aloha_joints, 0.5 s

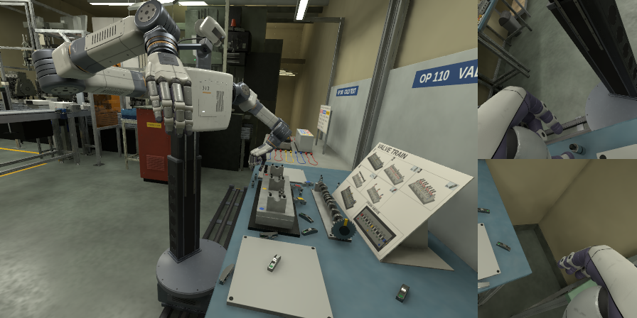R joints 95 75 -75 106 -110 84 -133, 545 -420 1207, 0 0 -100, 95 -30 0, 96, tips 15 -12 123, 21 106 124, 4 106 125, -13 107 122, -28 104 102. L joints 25 55 -48 126 91 -84 -75, 283 170 924, 0 -1 -100, 64 76 -1, 13, tips 15 -27 125, 15 -67 125, 6 -44 74, -10 -41 66, -21 -39 60. Torso joints 782. Base. Camera 939 -646 1270, -67 69 -28, 71 71 7
[0.440, 0.968, -0.836, 2.197, 1.589, -1.471, -1.304, 0.14, 0.015, -0.027, 0.125, 0.015, -0.067, 0.125, 0.006, -0.044, 0.074, -0.010, -0.041, 0.066, -0.021, -0.039, 0.060, 1.660, 1.312, -1.309, 1.854, -1.926, 1.458, -2.327, 1.00, 0.015, -0.012, 0.123, 0.021, 0.106, 0.124, 0.004, 0.106, 0.125, -0.013, 0.107, 0.122, -0.028, 0.104, 0.102, 0.782, 0.000, 0.000, 0.000]

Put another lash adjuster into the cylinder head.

[0.403, 0.958, -0.857, 2.157, 1.550, -1.436, -1.355, 0.13, 0.015, -0.027, 0.124, 0.015, -0.066, 0.126, 0.006, -0.044, 0.074, -0.010, -0.041, 0.066, -0.021, -0.039, 0.060, 1.660, 1.312, -1.309, 1.854, -1.926, 1.457, -2.327, 1.00, 0.015, -0.012, 0.123, 0.021, 0.106, 0.124, 0.004, 0.106, 0.125, -0.013, 0.107, 0.122, -0.028, 0.104, 0.102, 0.782, 0.000, 0.000, 0.000]
